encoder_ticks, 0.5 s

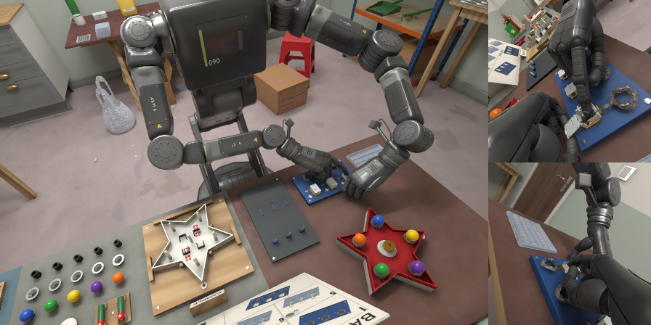R joints 51 10 -87 94 0 -45 60, 432 176 786, 29 29 -91, 64 65 41, 0, tips 33 78 94, 29 111 121, 5 40 64, -10 38 59, -22 37 54. L joints 69 43 -84 67 116 -62 -80, 514 228 777, 0 0 -100, 0 100 0, 8, tips 17 -29 106, 18 -62 108, 7 -43 75, -10 -41 66, -21 -39 60. Torso joints 280. Base. Camera 817 -205 1420, -65 20 -74, 37 93 -8
2630,2159,1063,3116,2043,1535,2726,0,33,78,94,29,111,121,5,40,64,-10,38,59,-22,37,54,2837,2543,1094,2815,3365,1337,1140,8,17,-29,106,18,-62,108,7,-43,75,-10,-41,66,-21,-39,60,280,0,0,2048

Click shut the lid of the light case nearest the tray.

2631,2158,1062,3115,2045,1534,2725,0,33,78,94,28,108,122,5,39,65,-10,38,59,-22,37,54,2837,2543,1094,2815,3365,1337,1140,0,17,-36,107,18,-53,108,7,-44,74,-10,-41,66,-21,-39,59,280,0,0,2048
